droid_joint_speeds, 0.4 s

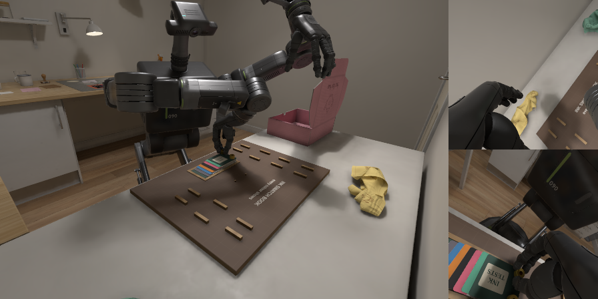R joints 120 1 -94 78 135 -105 -113, 416 43 806, 0 0 -100, -97 -25 0, 8, tips 15 35 125, 24 56 126, 6 59 126, -10 40 66, -21 39 59. L joints 149 44 -85 94 93 -97 50, 542 210 1067, 0 0 -100, -100 0 0, 96, tips 15 12 123, 21 -106 124, 4 -106 125, -13 -107 122, -28 -104 102. Torso joints 93. Camera 1016 -289 1121, -79 44 -42, 47 88 4

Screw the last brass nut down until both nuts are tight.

[0.13, 0.60, -0.14, 0.59, 0.15, 1.23, 1.51, 1.00, 0.002, 0.016, -0.007, -0.001, -0.007, -0.003, -0.001, -0.007, -0.004, 0.000, 0.000, -0.009, 0.001, 0.000, -0.009, 0.01, 0.00, 0.00, 0.00, 0.00, 0.00, 0.00, 0.00, 0.000, 0.000, 0.000, 0.000, 0.000, 0.000, 0.000, 0.000, 0.000, 0.000, 0.000, 0.000, 0.000, 0.000, 0.000, -0.001]
